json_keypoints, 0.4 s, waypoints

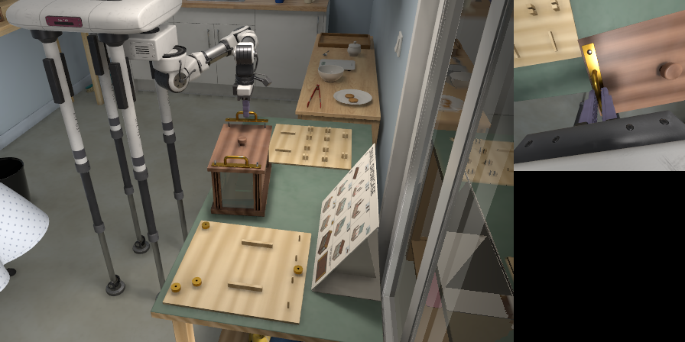R 554 -74 256, 1 0 -100, 10 -99 0, 9. Base. Camera 916 -1517 965, -18 82 -55, 98 21 -1
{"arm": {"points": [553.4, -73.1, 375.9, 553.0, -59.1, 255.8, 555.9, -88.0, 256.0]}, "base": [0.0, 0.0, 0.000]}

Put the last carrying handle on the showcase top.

{"arm": {"points": [552.3, -73.4, 369.9, 553.3, -63.8, 249.9, 555.4, -83.7, 250.0]}, "base": [-0.1, 0.0, 0.000]}
